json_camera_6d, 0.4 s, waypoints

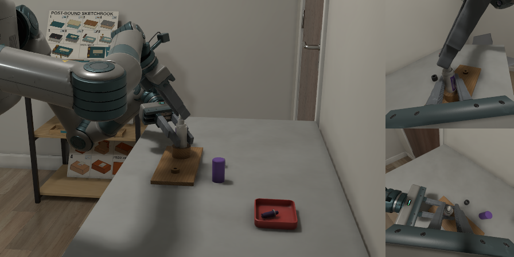R -32 -45 1423, 50 69 52, 49 27 -83, 29. L -26 32 1436, 46 58 -68, -87 15 -46, 30. Base. Camera 1312, 0 -95 -31
{"right": {"position": [-0.032, -0.045, 1.423], "rotation": [0.711, -0.673, 0.203, 0.490, 0.267, -0.830], "gripper": 0.029}, "left": {"position": [-0.026, 0.032, 1.436], "rotation": [0.169, -0.803, -0.571, -0.873, 0.146, -0.465], "gripper": 0.030}, "base": [0.000, 0.000, 0.000]}

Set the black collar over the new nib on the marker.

{"right": {"position": [-0.032, -0.074, 1.414], "rotation": [0.712, -0.670, 0.210, 0.494, 0.265, -0.828], "gripper": 0.029}, "left": {"position": [-0.026, 0.034, 1.437], "rotation": [0.171, -0.802, -0.573, -0.873, 0.146, -0.465], "gripper": 0.000}, "base": [0.000, 0.000, 0.000]}
